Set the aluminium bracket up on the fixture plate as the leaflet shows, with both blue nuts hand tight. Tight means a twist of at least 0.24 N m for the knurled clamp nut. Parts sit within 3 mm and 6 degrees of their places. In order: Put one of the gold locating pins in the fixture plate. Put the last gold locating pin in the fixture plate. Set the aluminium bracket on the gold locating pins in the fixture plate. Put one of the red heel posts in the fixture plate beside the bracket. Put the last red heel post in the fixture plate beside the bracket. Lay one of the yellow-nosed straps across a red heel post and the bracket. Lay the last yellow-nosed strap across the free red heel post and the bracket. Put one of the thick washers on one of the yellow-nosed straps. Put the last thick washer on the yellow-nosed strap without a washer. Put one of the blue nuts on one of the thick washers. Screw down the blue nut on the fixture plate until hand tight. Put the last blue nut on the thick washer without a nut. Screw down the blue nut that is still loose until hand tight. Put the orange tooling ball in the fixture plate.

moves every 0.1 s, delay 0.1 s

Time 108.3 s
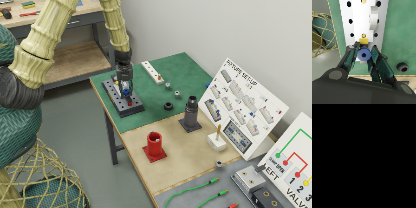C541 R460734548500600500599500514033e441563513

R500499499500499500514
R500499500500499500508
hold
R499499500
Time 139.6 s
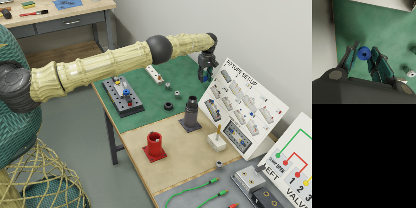C541 R564739585501600500406501465033e501638491

R452493500499481502500
R452492499499481501500
R451492500500481501500
R451492499500481501500
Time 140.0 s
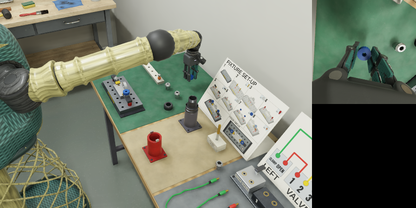C541 R543737585501600500420501440033e501630483

R452493500500481501500
R453493500500482501500
R452493500499481501500
R452492500499481501500
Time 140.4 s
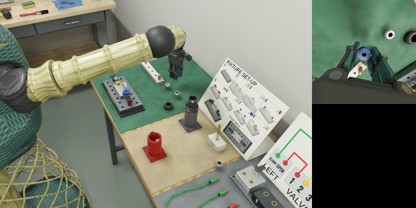C541 R523734585501600500440501420033e501624479

R451493500500481501500e497488498
R452493499500481501500e496487499
R453492499500482501500
R453493500500482500500
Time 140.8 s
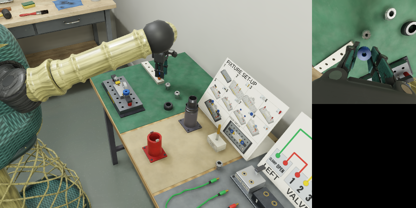C541 R502731584500600500465500406033e499618478

R452493500500481500500
R452493500499481501500
R453493500499482501500
R453493500500481501500
